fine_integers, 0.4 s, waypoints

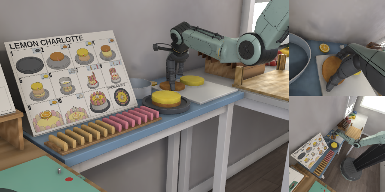R 423 -560 31, 0 1 -100, -1 -100 -1, 106, tips 19 -7 148, 30 117 152, 8 120 150, -14 48 80. Base. Camera 548 978 486, -1 -95 -32, -100 0 2
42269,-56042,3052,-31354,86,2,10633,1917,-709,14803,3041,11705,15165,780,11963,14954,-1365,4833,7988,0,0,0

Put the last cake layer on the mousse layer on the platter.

42267,-56017,2881,-31374,31,-70,10211,1957,-360,15052,3054,11758,15116,777,11370,14942,-1365,4833,7788,63,0,0
